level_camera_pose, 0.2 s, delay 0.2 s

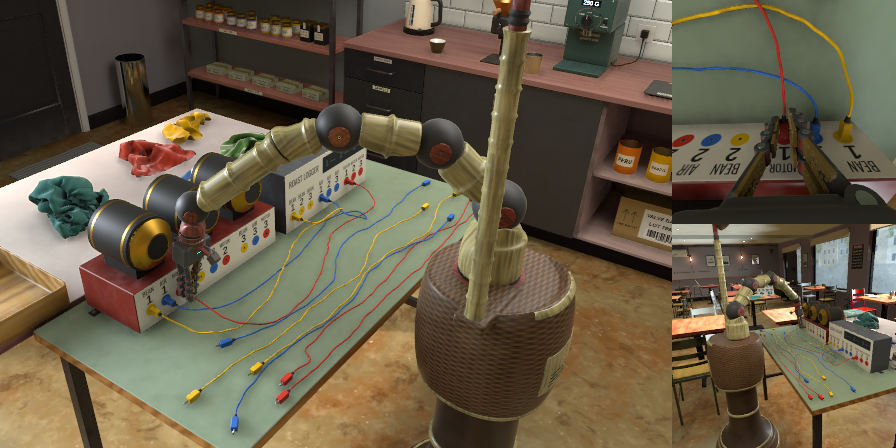R -378 1065 1423, -15 98 11, -56 1 -83, 13. Base. Camera 1135, 1 51 86, 100 -1 0
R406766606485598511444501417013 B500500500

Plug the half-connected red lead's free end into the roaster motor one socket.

R402765608482598512444500417000
